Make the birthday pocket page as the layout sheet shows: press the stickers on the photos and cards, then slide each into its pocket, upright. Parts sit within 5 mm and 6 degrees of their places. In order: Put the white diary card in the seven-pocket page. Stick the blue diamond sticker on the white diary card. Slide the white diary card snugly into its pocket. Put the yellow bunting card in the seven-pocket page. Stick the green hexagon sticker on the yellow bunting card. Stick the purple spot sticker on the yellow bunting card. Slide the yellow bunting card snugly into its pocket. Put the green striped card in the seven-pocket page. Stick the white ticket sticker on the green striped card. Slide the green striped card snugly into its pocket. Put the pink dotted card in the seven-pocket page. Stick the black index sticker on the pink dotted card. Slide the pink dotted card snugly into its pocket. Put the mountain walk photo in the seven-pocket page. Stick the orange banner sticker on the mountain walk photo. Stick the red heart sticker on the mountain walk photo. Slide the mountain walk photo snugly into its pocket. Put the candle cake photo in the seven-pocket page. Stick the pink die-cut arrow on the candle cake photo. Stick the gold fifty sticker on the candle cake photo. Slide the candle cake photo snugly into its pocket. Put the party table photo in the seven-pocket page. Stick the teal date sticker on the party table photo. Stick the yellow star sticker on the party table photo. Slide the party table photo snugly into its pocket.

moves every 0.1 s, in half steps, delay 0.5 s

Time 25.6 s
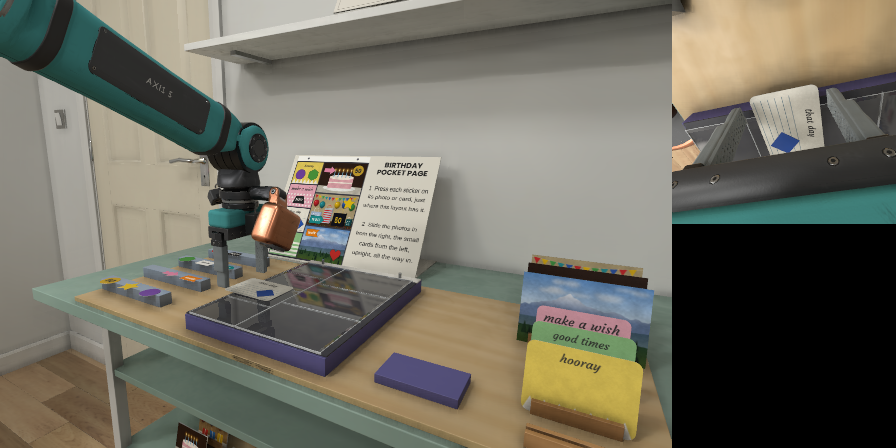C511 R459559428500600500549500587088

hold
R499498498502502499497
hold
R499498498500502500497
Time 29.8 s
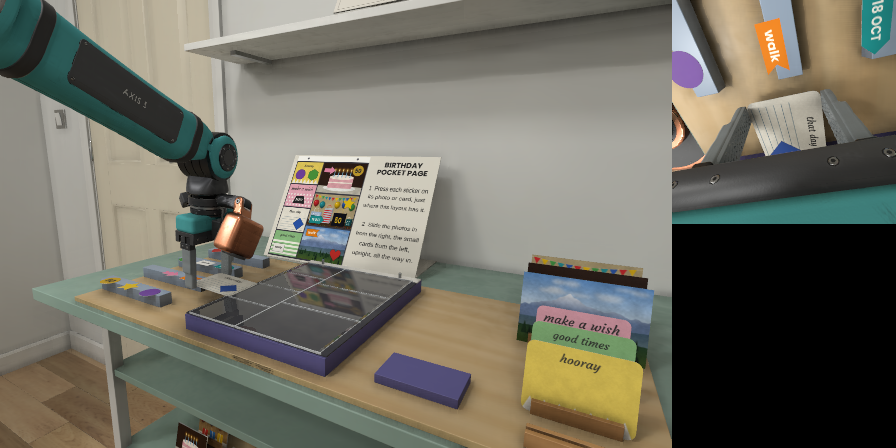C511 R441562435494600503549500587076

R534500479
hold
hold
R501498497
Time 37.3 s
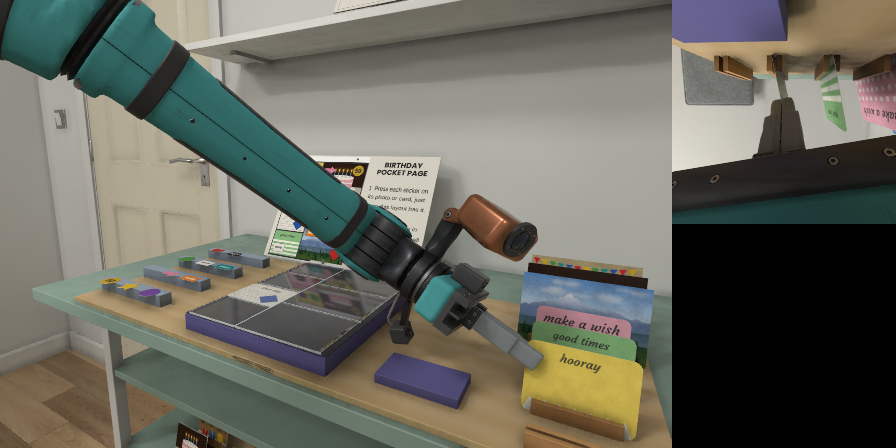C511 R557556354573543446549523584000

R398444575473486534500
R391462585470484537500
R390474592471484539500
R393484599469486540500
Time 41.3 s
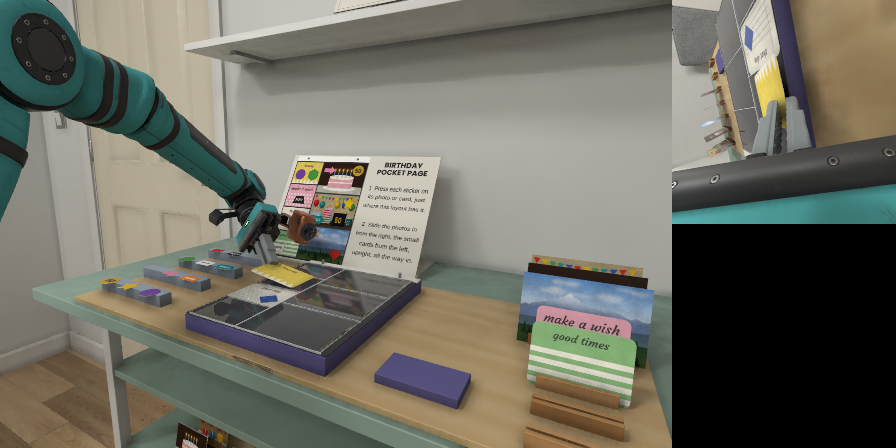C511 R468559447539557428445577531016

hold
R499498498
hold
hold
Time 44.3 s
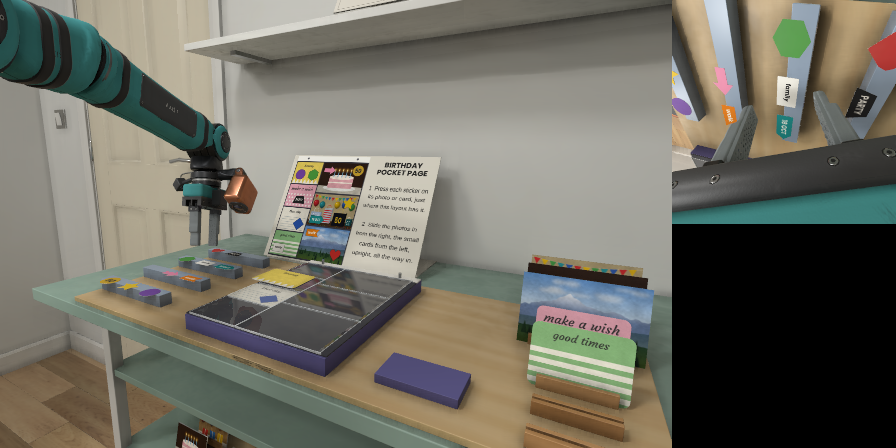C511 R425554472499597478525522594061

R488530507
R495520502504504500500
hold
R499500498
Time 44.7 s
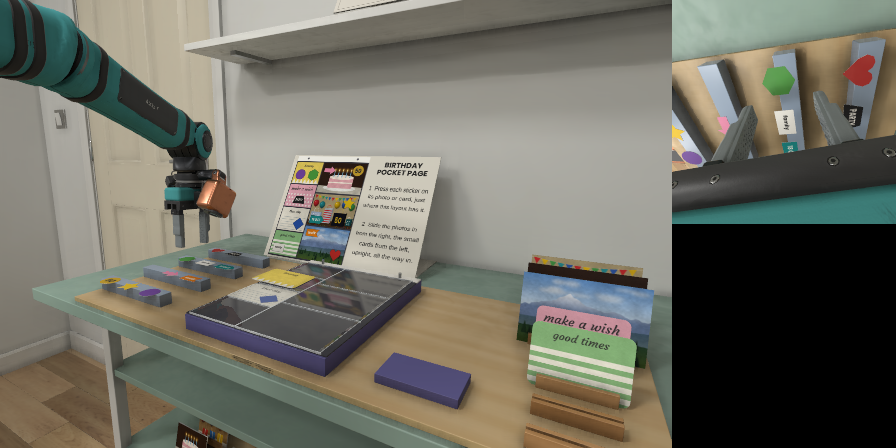C511 R416556478499600495545505589061

hold
hold
hold
hold
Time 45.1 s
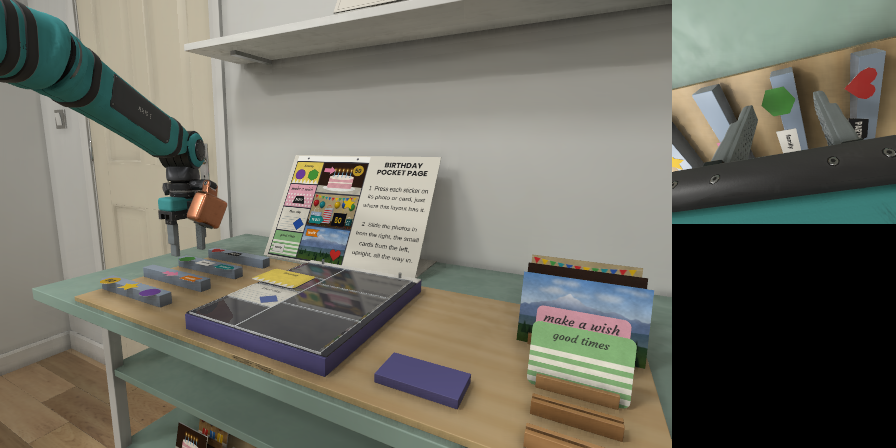C511 R414560479500600500550500587061

R503496497
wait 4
R502508499
R502516499
R502524499
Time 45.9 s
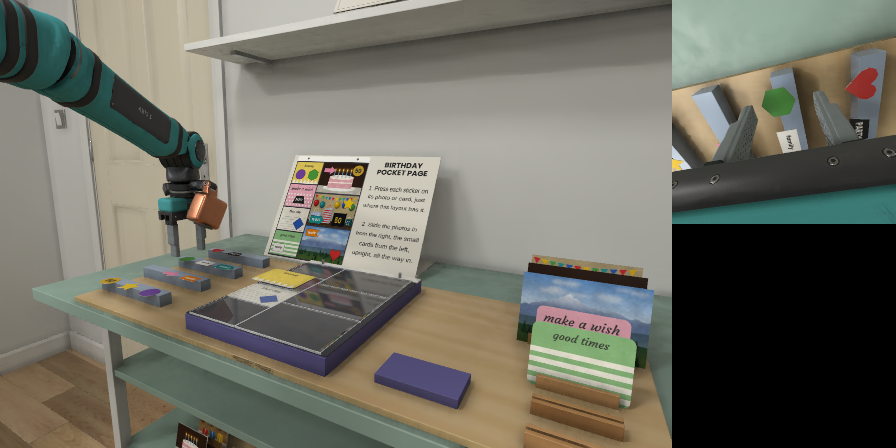C511 R414560479500600500550500587061

R501522497
R499516498
hold
hold
hold
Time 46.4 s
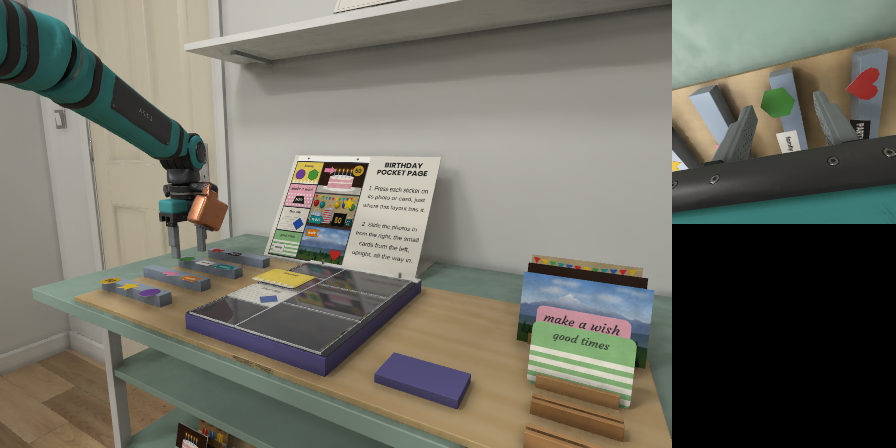C511 R414562479500600500550500587061

R501498497500500500497
hold
R501496497500500500497
R501496497500500500497
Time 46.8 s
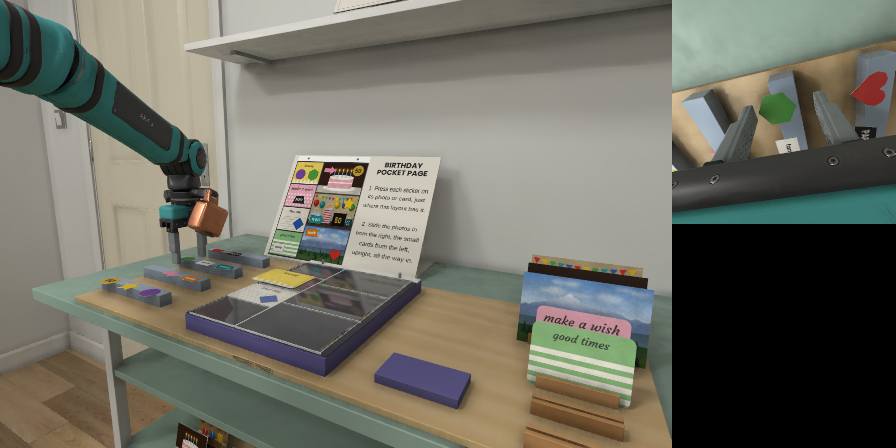C511 R414565479500600500550500587061

hold
R500498500500500500497
R500498500
R500498500500500500497
hold
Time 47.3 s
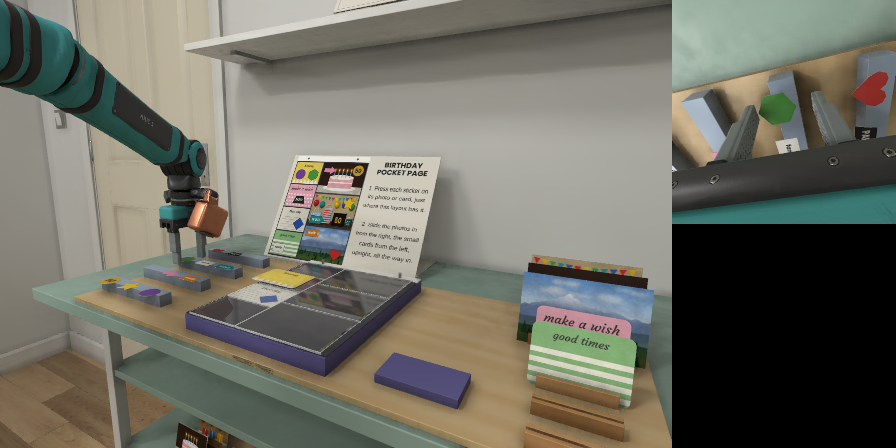C511 R414565479500600500550500587058

R501496497500500500497
hold
R501498497500500500497
hold
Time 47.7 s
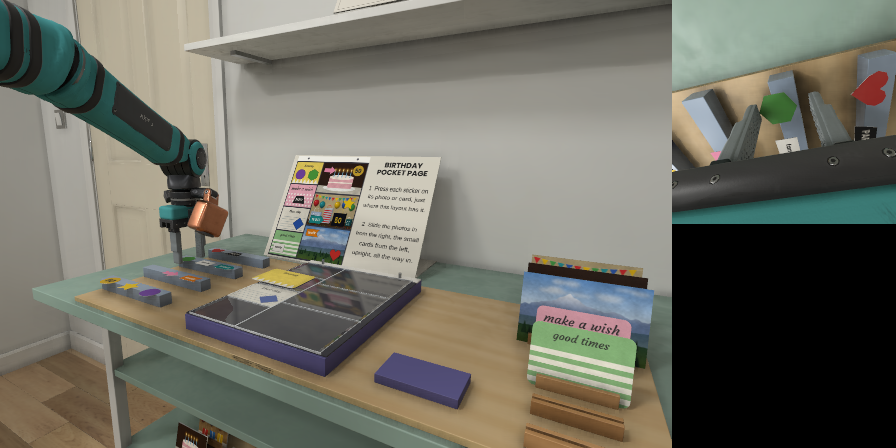C511 R414565479500600500550500587053

R499498498500500500497
hold
R499496498500500500497
R499486498
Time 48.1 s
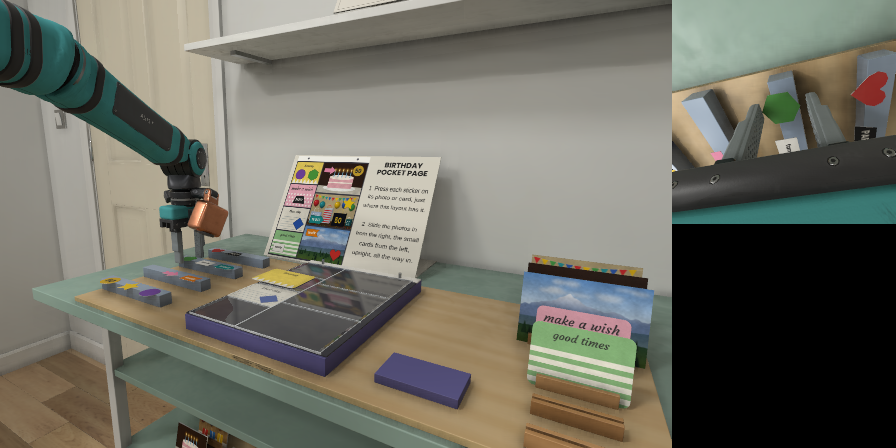C511 R414565479500600500550500587047

R501468497500500500497
R517450488
R542440471
R573448448
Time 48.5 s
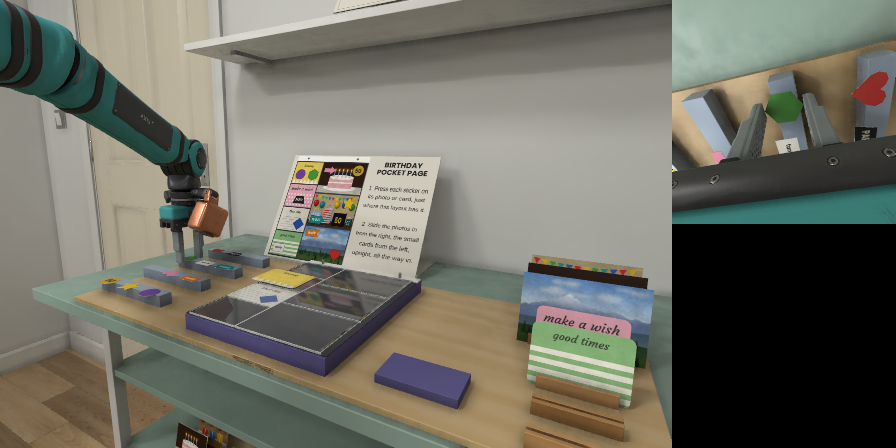C511 R414565479500600500550500587041

R599464431
R615482419
R624492413
R627496412
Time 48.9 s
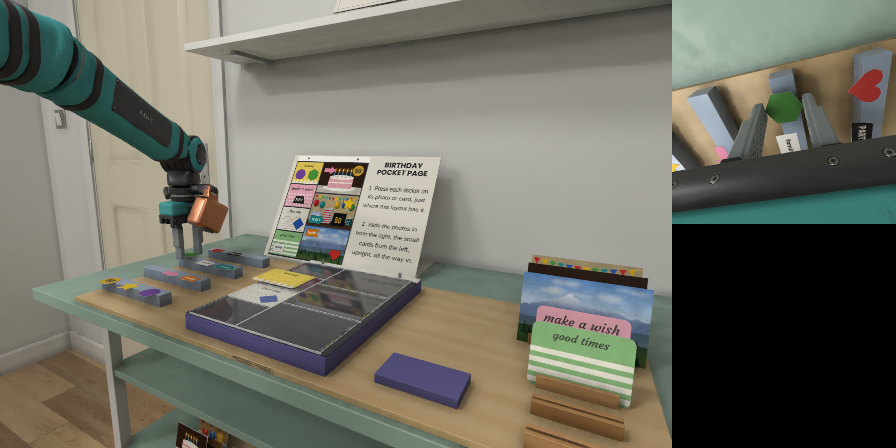C511 R414562479500600500550500587039

R627496410
R627498410
R627498410
R627498410
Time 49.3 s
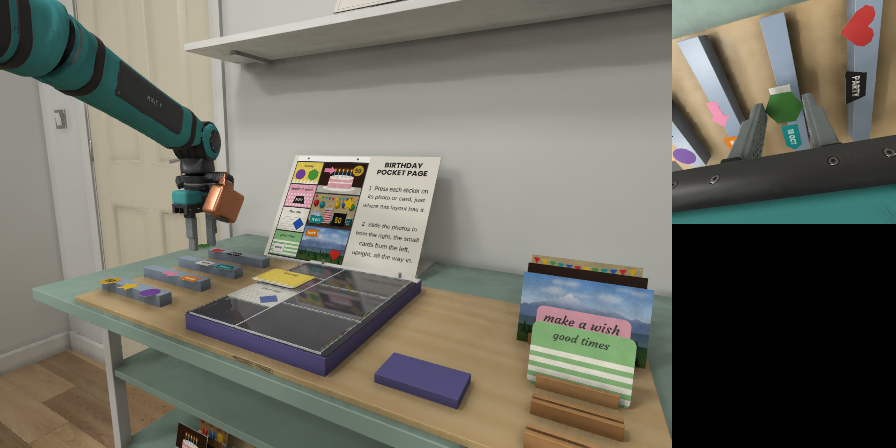C511 R427555471500600500550500587039

R627498410
R624498413
R618500416
R600510430
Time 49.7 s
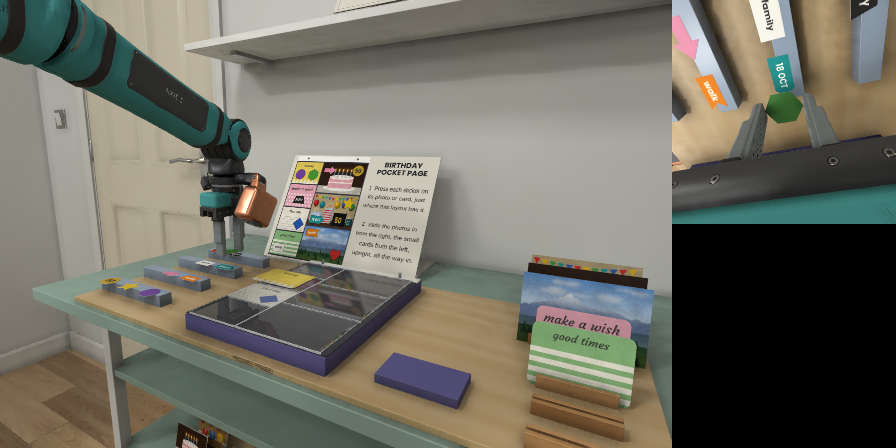C511 R447555458499600500550501587039

R570524450
R540530472
hold
hold
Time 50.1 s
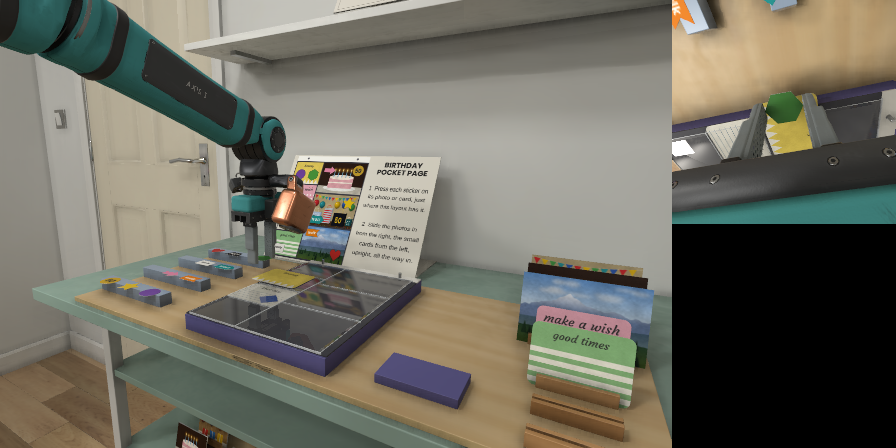C511 R466555444499600500550500587039

hold
hold
hold
hold
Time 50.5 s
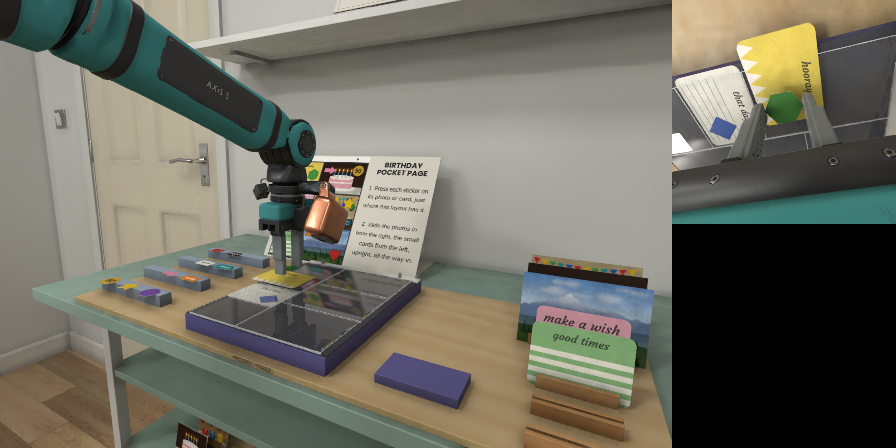C511 R479558436499600500550500587039

R497498499
hold
R496498500
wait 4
R499502498502494499500
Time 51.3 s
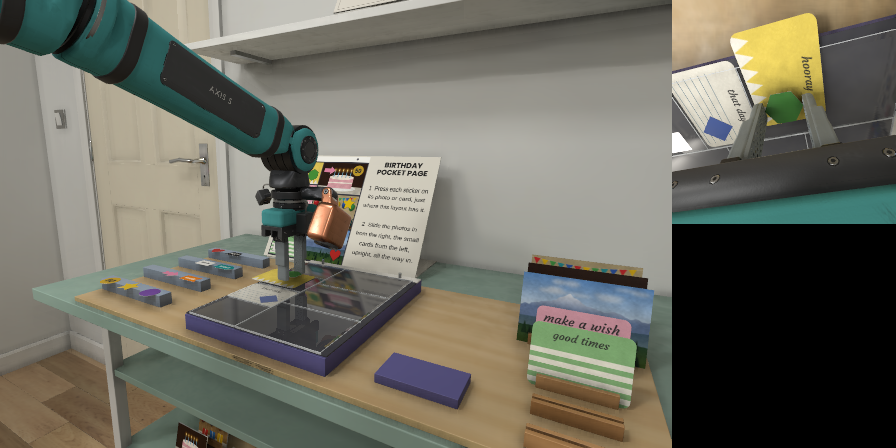C511 R480560435500600500550500587039

R499508498502490499500
R499510498502490499500
R499510498
hold
R499502498500498500503
hold
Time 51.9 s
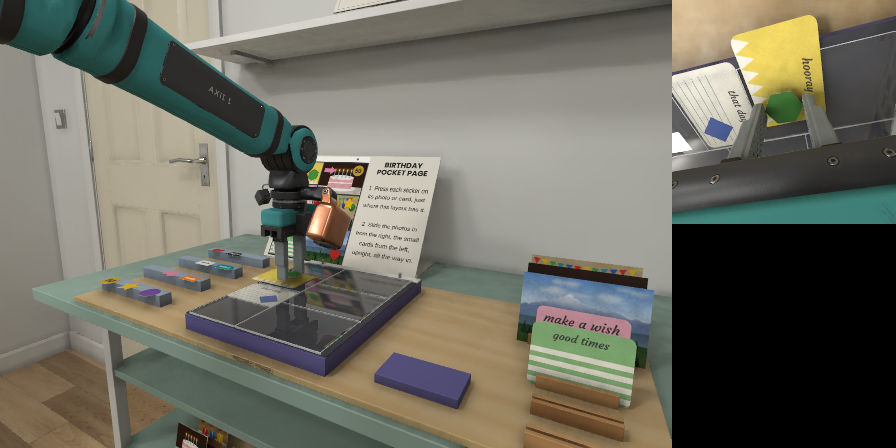C511 R480560435500600500549500587039

hold
R499494498
R499492498
R497490499
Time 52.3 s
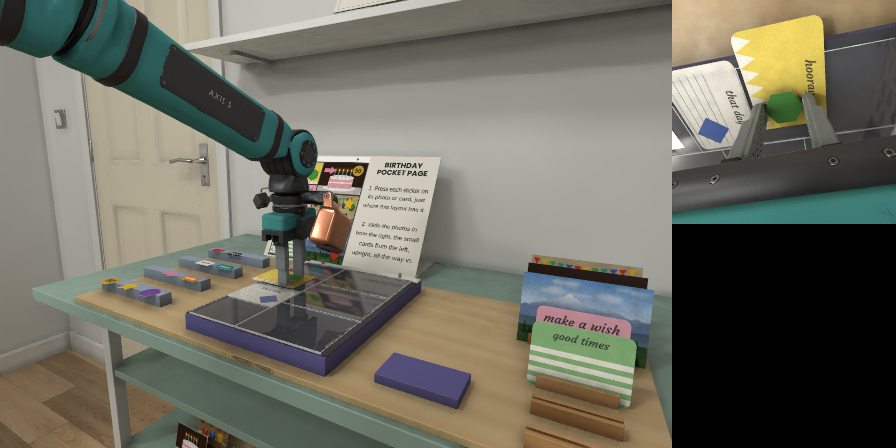C511 R480562435500600500546500589039

R497492499500500500460
R497494499500500500460
R499498498500500500460
R499500498
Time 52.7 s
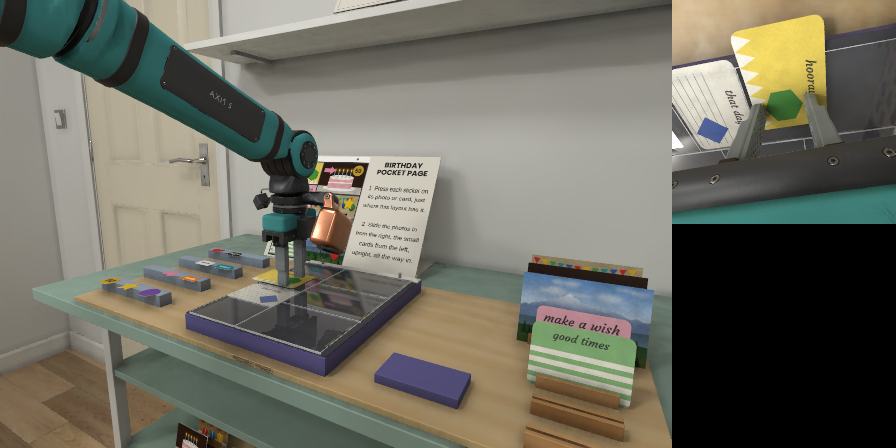C511 R480562435500600500545500589042

R499502498
R498506501
R498508501
hold
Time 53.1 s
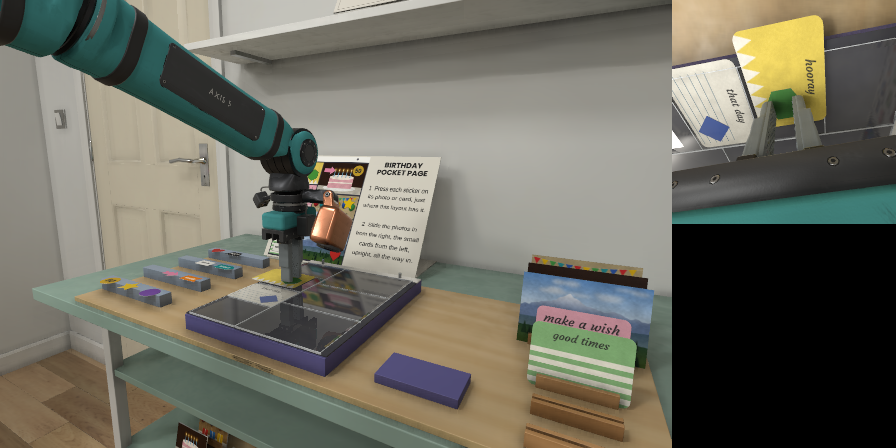C511 R480561435500600500545500589009

hold
hold
R483484496
R464466492502502499500
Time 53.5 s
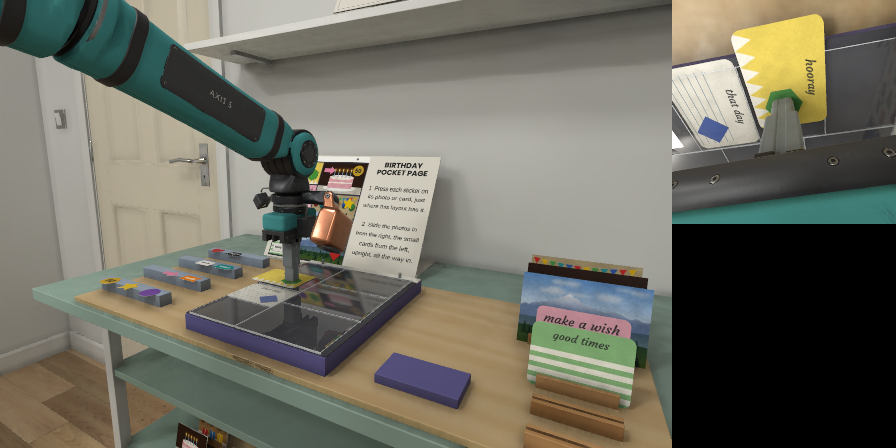C511 R480562435500600500545500589000

R426462486
R391470480502504499540
R365484476500502500540
R354494476500502500540
R352496475500502500536
R351496473
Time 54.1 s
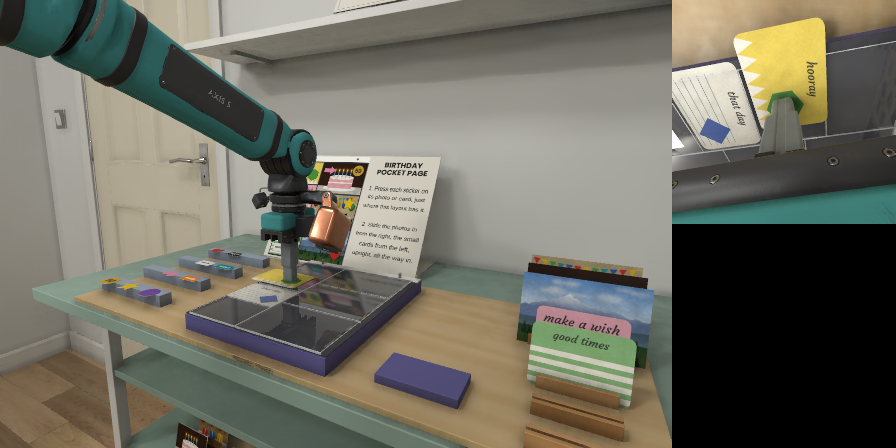C511 R478561435500600500545500589000

R349498474499504503500
R351498473
R356500475499504503500
R366502478
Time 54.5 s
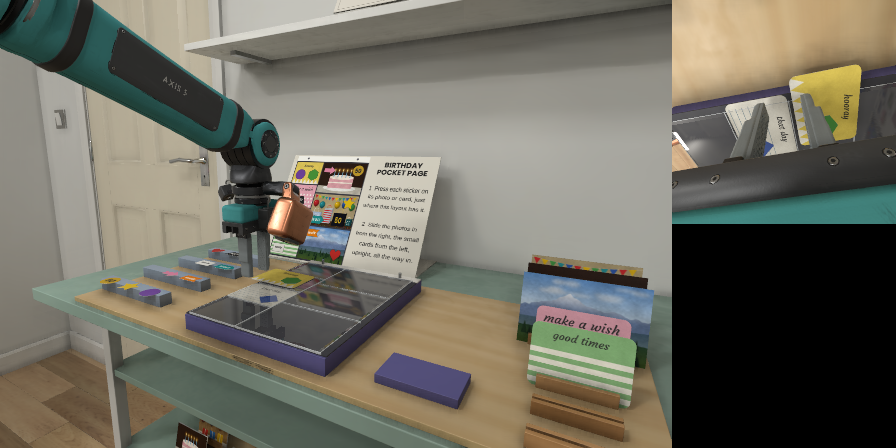C511 R461557432501600501547499589043

R395512480
R429522487
R462522493
hold
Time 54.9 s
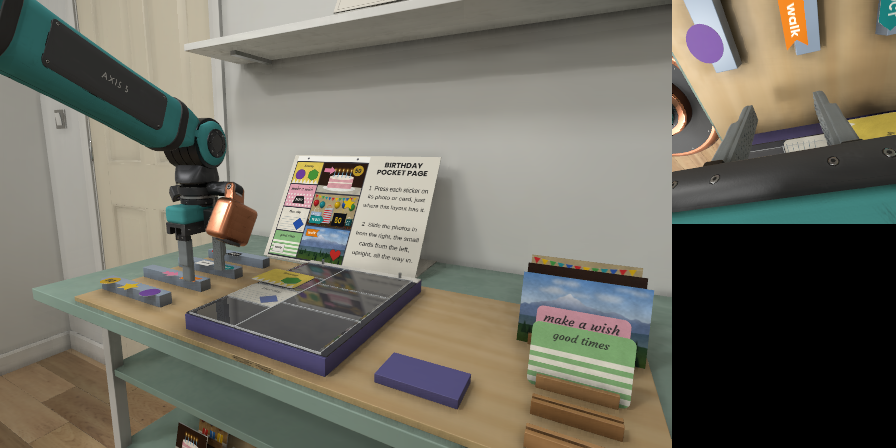C511 R438557428501600501548499588061

R492504497
hold
hold
hold
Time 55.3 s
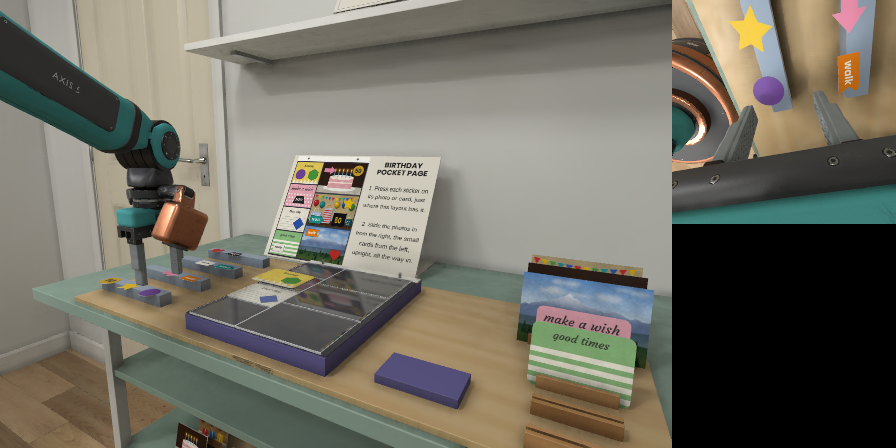C511 R421559425501600500549500587061

hold
hold
hold
R501498497
